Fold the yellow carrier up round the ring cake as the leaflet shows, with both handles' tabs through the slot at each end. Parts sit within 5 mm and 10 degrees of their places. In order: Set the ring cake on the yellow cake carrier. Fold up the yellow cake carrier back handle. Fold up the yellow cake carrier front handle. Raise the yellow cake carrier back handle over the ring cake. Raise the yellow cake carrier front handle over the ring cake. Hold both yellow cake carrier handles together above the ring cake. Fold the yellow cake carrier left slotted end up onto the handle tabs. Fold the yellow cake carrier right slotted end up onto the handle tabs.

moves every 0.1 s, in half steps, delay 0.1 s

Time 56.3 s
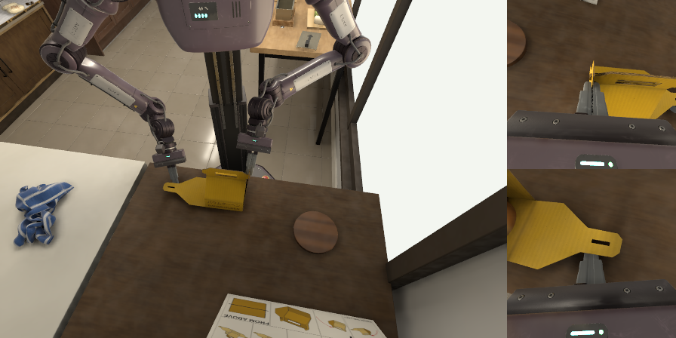C555 R426707379514574435402500479000e365601427 L495678369481574435402486513000e580612443

R504480500 L491498504497502493500
R509480501500504500500 L486498503498502490500
R512478502500508500500 L486498503498500490500
R518474502500510500500 L486498503498500490500
R523470499498510501500 L487498505499502492500
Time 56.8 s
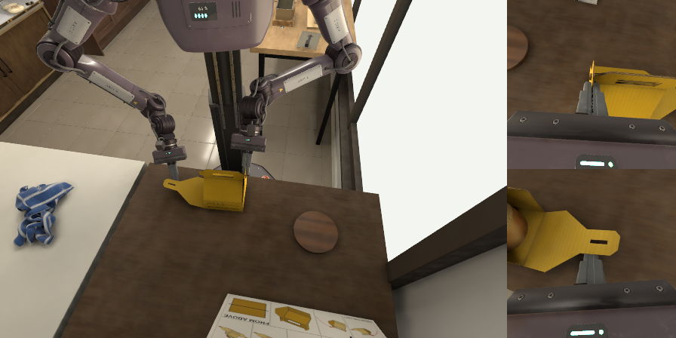C555 R427702379512575435402500482000e364599427 L492678369488574434401495513000e573616442

R532462498498512501500 L493500505500502494500
R540456497500512500500 Le494502491
R545458495500510500500
R547462494498510501500
R548468496498510501500
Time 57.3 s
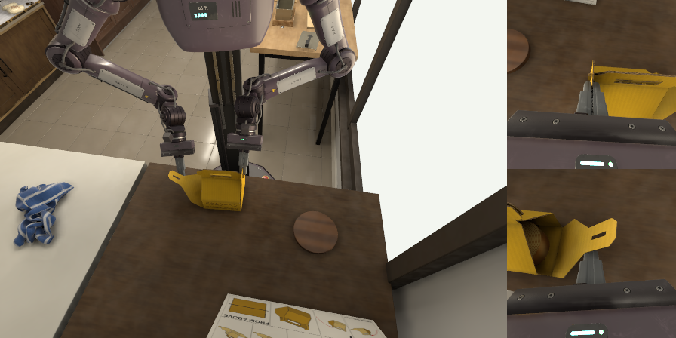C555 R436692378505575434400500493000e367603430 L490677369490574434401499514000e570618440

R546476497500510500500
R543482496
R540488497
R523494499
hold
